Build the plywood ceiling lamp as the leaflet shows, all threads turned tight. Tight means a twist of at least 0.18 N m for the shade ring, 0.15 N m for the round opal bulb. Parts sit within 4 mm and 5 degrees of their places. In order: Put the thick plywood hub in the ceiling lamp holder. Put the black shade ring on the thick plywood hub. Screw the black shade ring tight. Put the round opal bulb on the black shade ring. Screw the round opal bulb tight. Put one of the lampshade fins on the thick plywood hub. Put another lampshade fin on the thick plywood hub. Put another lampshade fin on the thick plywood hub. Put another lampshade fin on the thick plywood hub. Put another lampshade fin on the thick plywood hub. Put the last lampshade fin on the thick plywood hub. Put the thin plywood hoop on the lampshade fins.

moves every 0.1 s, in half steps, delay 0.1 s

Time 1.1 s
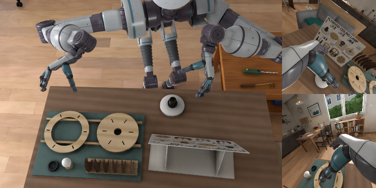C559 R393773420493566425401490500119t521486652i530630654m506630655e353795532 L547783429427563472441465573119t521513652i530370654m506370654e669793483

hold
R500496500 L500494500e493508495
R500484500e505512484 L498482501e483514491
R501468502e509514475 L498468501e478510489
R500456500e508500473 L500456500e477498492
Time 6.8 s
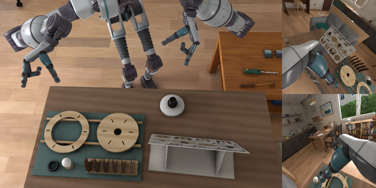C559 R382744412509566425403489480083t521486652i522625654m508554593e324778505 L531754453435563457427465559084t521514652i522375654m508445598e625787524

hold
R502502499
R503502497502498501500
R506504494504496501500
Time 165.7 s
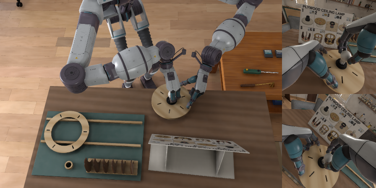C559 R527817435501600500517500401036t521529653i534585655m508586655e411766430 L546828439437576488480500598085t521513652i522371652m508446593e644781565

hold
Ri499495498
Rt502510498
hold
Rt502512498i499494499
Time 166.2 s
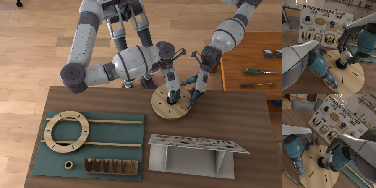C559 R527817435500600500517500401036t521529653i534585654m508586655e412766430 L546828439437576488480500598085t521513652i522371652m508446593e644781565

Rt502514497i499492498m500492497
Rt502516496
hold
Rt502516497
Ri498491498m500491497
Rt502517496
Rt501509498i499496499m500495498 L500506500502500499500
Rt500500499i501500500m500500501 L498514499
Rt500499500m500501500 L498516499502500499500
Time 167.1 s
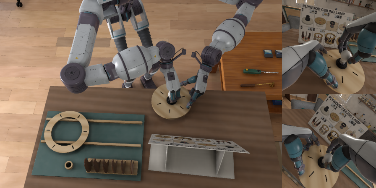C559 R527817435500600500517500401037t521529653i534586654m508586655e412766430 L546829439437577488480499598085t521513652i522371652m508446593e643782565

R501502502i500501500 L499512498
Rt500499500m500501499 L502508499
R501502502i500502500m500501500 L500508500
R501502502500490500500t500495500i500505500m500505500 L500506500i499500500
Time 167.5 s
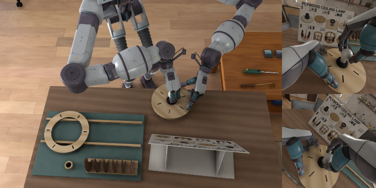C559 R527817435500600500517500401040t521527653i534588654m508588654e412766430 L546831439437577488480499598085t522514652i523370652m508446593e643783565

R500502500500472500500t500494500i500508500m500508500e470488505
R499500498500450500500i499507500m501508499
R498498499500428500500i499503500m501504500 Lt499500500
R496500499502414499500m501500500e409484524 Li498500500
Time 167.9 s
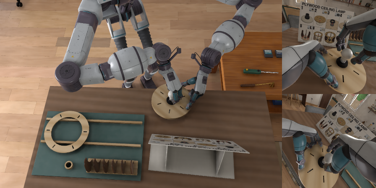C559 R527817436499600500543500410053t521522653i534595654m509596654e406764431 L546831439437577488480499598085t522514652i523371653m508446593e643783565

R496500499501410498500i500499500
R497498497501412498500m500498500
R499500496501418498500e455478516 Li498500499
R499500496503422497500e471440507 Lt499500500
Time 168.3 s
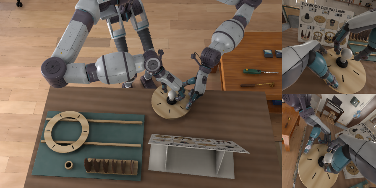C559 R526817436499600499592501461053t521521653i534594654m509594654e389760435 L546831439437577488481499598086t522514652i522370653m508446593e643783565

R499498496503428497500e490428501 Li499501500
R498496494502434499500 Li499503501
R501498496502434499500 Li499506502
R499502498504432499500 Li499507502
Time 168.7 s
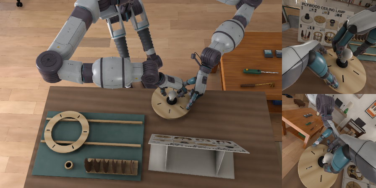C559 R526817435500600498600501505052t521521653i534594654m509594654e388751435 L546831439437577488480499598086t522514652i522370652m508446593e643783564

R501500498504430499500e534520488 Lt498500500i498508502
R501500498502426501500 Li498508502
R501498498501418502500 Li499509502
R501500498501408502500e581518477 Li499510502
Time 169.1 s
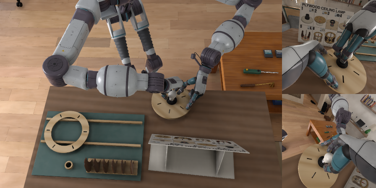C559 R526817435501600499583500556052t521521653i534594654m509594654e395755433 L546831439437577488480500598085t521514652i522373653m508446593e643783565

R503500497503402503500 Lt499499500
R506498498501402504500e609508479 Li499509502
R504500499501402504500 Li499510502
R504498499499402502500e603492488
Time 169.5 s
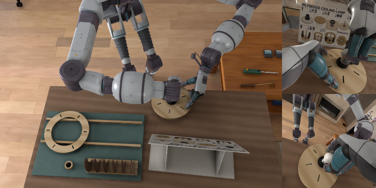C559 R526817435502600500526500597052t521521653i534594654m509594654e413759429 L546831439437577487480500598083t521514652i522377654m508446593e643783565

R502500499499410504500 Li499509502
R504496499499422504500t500501500i500499500m500499500e578484495 Li499510502
R502498499499438504500t500505500i500495500m500495500e562478498
R502498499499456502500t500508500i500492500m500492500e546460499 Lt499499500i498508501
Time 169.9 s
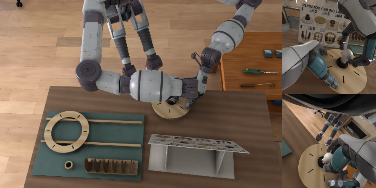C559 R527817434502600501465500594052t521522653i534594654m509594654e431758427 L546831439437577487480500598081t521514652i522379655m508446593e643783565

R500498500499476502500t500510500i500491500m500495500
Rt500503500i500496500m500495500
R499500498t500498500i500501500m500501500 Lt500499500
R499498498t501508498i499496499m500495498 Li499507501
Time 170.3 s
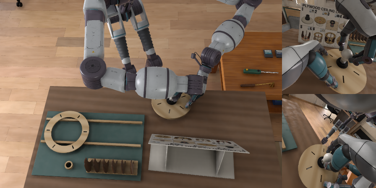C559 R527816435500600500451500587039t521528653i534587655m509587655e437753427 L546830439437577487480500598080t521514651i522381655m508446593e643783565

Rt502519496i499490498m499490497
R499498498500502500500t503528493i498486497m499486496 Lt500498500
R499498498500518500500m499487496e489496499
R499500498500540500500i498486497m500486496 Lt500496500
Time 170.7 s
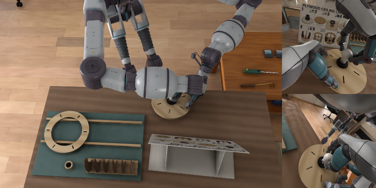C559 R527816435500600500455500589035t521531653i533586654m508586654e436753427 L546830439437577487480500598079t522513651i522381655m508446593e643783565

R499500498500564500500t502523494i499487497m500487496e444502500 Lt499494501
R498500501499582498500t502521494i499488497m500488496
R498502499499592498500t501519495i499489497m500489496 Li498506501
R498502499501596498500t501518496i499490498m500490497
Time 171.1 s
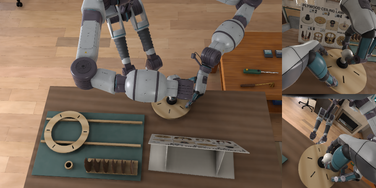C559 R527816435499600499501501600035t521531653i534585654m509586654e427753427 L546830439437577487480500598076t523509652i522381655m508446593e643783565

R498502499501598498500t502517496i499491498m500491497
R498502501501598498500t502516496i498492498e393494520 Lt499497501i498505500
R498502501501596496500t502515497m499491498 Li498504500
R498502501499590496500m499492498
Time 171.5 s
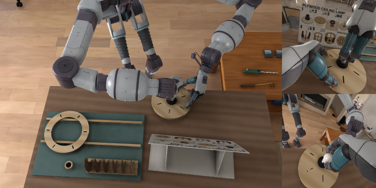C559 R527816435499600500567501574035t521530653i534585654m509586654e406754430 L546830439437577487480500598075t523508652i522381655m508446593e643783565

R498502501499582496500t502515497i499493499e429472522 Lt498498501i498504501
R498502501501574496500 Lt498499500
R498504501501570498500
R500504500499566498500t502514497i499492498e470468511
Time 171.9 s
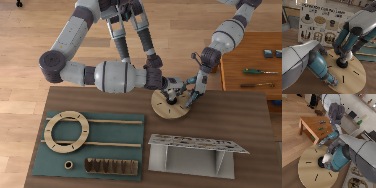C559 R527816435499600500598500518035t521530653i534586655m508586654e391747434 L546830439437577487480500598074t522508653i522381656m508446593e643783565

R500504500499562498500t502513497e480484508
R501504502499560498500i499493498e489518505 Li498503500
R500504500498564499500 Li499502500
R500504500498568499500
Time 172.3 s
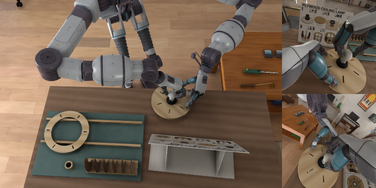C559 R527816435500600501598500478035t521530653i534585654m508586654e388747435 L546830439437577487480500598074t522508652i522381655m508446593e643783565

R501504502498570501500t502514497i499492498
R502504501500578500500t502515497
R502504501500586500500i499491498m500491497e563512479
R502504501498584501500
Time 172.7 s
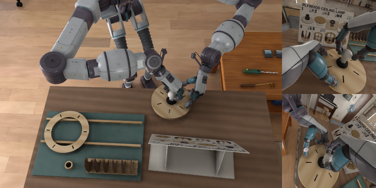C559 R527817435501600501565501424035t521530653i534585654m508586654e396751432 L546830439437577488480500598074t522508652i522381655m508446593e643783565

R502504501496580501500e585508476
R502502501498566501500
R502502501499550502500 Li498502500
R502502501499530502500e543502491
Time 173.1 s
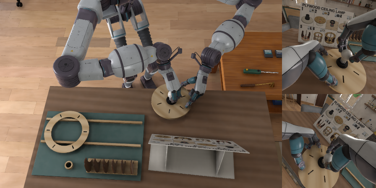C559 R527817435502600501526500403035t521530653i534585654m509586654e407753429 L546830439437577488480500598074t522508652i522381655m508446593e643783565

R502502501499512502500
hold
hold
hold
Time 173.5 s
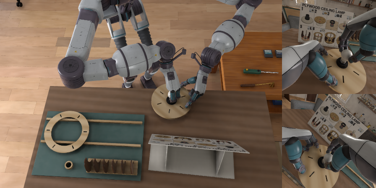C559 R527817435500600500517500401035t521530653i534585654m508586654e413753428 L546830439437577488480500598074t522508652i522381655m508446593e643783565

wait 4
Rt502512498i499494499m500493498
Rt501505499i500498499m500497499
Rt500499500i500501500m500501500
R502504499 L500508500
Rt500499500
Rt500499500i500501500m500501500
Rt500497500i500503500m500503500
Rt501493500i500507500m500507500
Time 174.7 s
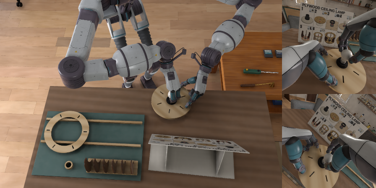C559 R527817436500600500517500401039t520528653i534587654m508588655e413753428 L546830439437577488480500598074t522508652i522381655m508446593e643783565

Rm500507500
Rt501496500m500504500
R500500500
Lt499499500
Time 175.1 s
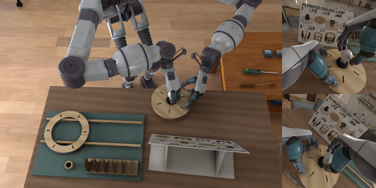C559 R527817436500600500517500401052t521522653i534594655m508595655e413753428 L546830439437577488480500598074t522508652i522381655m508446593e643783565

Li498503501
hold
Li498501500
R500504500 Li498500499
R500504500500498500500 Li498498499
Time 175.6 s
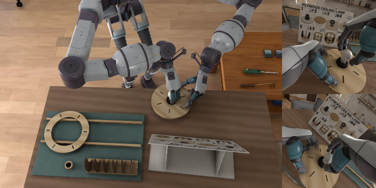C559 R527817436500600500517500401052t521522653i534594655m508595655e413753428 L546830439437577488481500598074t522508652i522381656m508446593e643783565

R500502500500482500500 Li498498499
R499502498500462500500e457492509 Li498499499
R498502499500440500500 Lt499499500i498498499
R498500499502422499500e415490522 Li498500500
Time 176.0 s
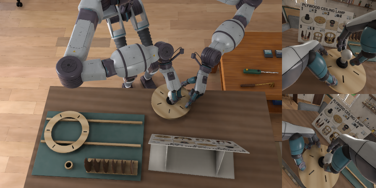C559 R527818436500600500535500406052t521522653i534594655m508595655e405752430 L546830439437577488481500598074t522507652i522380655m508446593e643782565

R497500497502414499500 Li498499499
R497500497501412498500e424486525 Lt499499500
R497500497501418498500 Li498500500
R499498496501426498500e467462514 Lt499498500i498503501
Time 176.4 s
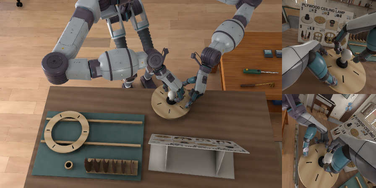C559 R527818436499600499579501439052t521522653i534594655m508595655e393750433 L546830439437577488481500598074t522507652i522380654m508446593e643782565

R499500498504430499500e490432507 Lt499499500i498504501
R501498496504436499500e503434503 Lt500499500i499501500
R501500496503440497500
R501498496501442498500
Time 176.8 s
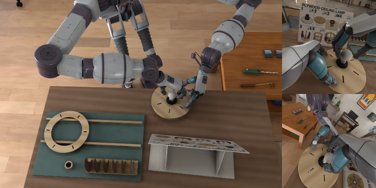C559 R526818436499600499599501487052t521522653i534594655m508595655e390739435 L546830439437577488481500598073t522507652i522380655m508446593e643783565

R499502496502442499500 Li498501500
R501500498502438501500 Lt500499500
R501500498502434501500e533536486
R503500497502426501500
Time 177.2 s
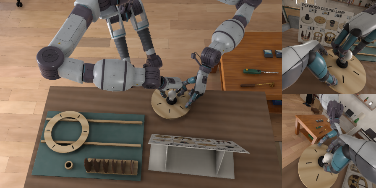C559 R526817435500600499593500536052t521522653i534594655m508595655e394745433 L546830439437577488480500598073t523506652i522380655m508446593e643783565

R503500497502414501500e573532478 L500508500t500500501
R503500497502406501500 Li498500500
R505500496501402502500e600516478
R504502499501400504500 Lt500501499
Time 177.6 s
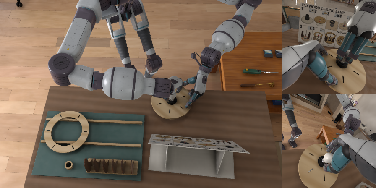C559 R526817434501600499560500580052t521522653i534594655m508595655e405751430 L546830439437577488481500598073t523506653i522381655m508446593e643782565

R506498498501402504500e610498485 Li498499499
R506500498499406504500 Li498498499
R504500501499414502500e588490494 Lt500502500
R504502501499428504500t500504500i500497500m501497500 Lt499503500
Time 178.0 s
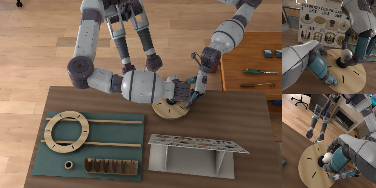C559 R527817434502600500493500600052t521522653i534594655m508595655e426752427 L546830439437577488481500598074t524507652i522380655m508446593e643782565

R504500499499444504500t500505500i500494500m501493500 Lt498504500
R504498499499464502500i500490500m500490500e538490501 Lt497504499
R500498500499484502500t500504500i500495500m500495500 Lt498504499
Ri499500500m500500499
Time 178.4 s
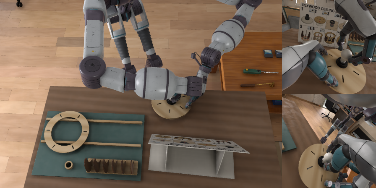C559 R527817434501600501452500588043t522526653i534589655m509589655e437751427 L546830439437577487481500598079t523511652i522379655m508446593e643783565

Rt500503501i499502500 Lt499502498i499499499
R501500498t500503501m500502500 Lt500501500
Rt500504500 Lt500499501i499500500
R502500499500508500500t500508498i500495499m500496499
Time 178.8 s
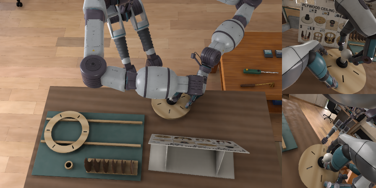C559 R527817434500600500451500587040t522529654i533589655m509590654e437750427 L546830439437577487480500598082t522514651i522378654m508446593e643783565

R500500500500526500500t501518495i499489498m499491497 Lt500499501i499501500
R498500499500548500500t502524493i499486497m499488496e460504500 Li498502500
R498500499500570500500
R496500499499586498500i499487497m500489497e415506503 Li498504501
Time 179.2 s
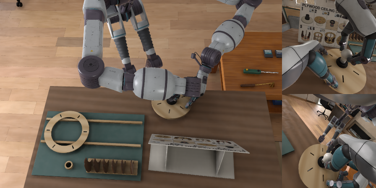C559 R527817434499600499475500597035t521532653i534587654m508587654e430751427 L546831439437577487480500598081t522514652i522379655m508446593e643783565

R496500499501594498500t503522494e402500507 Li498504501
R496502501501598498500t503521495i498488498m500491498
R496502501501598498500t504520495i498489498e395492517 Li498502500
R496502501499596496500t504519495i498490498m500492498
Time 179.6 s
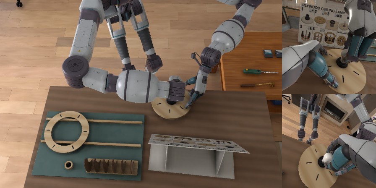C559 R527817434499600500535501594034t520532653i534586654m509587654e415751428 L546830439437577487480500598081t522513652i522380655m508446593e643783565

R496502501499594496500t504517496m500493498e409476524
R497502503501588496500t503515497i499491498
R497504503501576496500t503514497i499492498m500494499e441466520 Li498503500
R499504502499568498500
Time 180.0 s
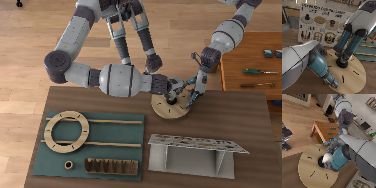C559 R526817435499600500590501544035t521531653i534587655m509587654e394744433 L546830439437577487481500598081t522513652i522379655m508446593e643783565

R499504502499564498500t503514497 Li498503501
R499504502499560498500 Li498503501
R499504502498558499500
R499504502498558501500e487520504 Le499500496
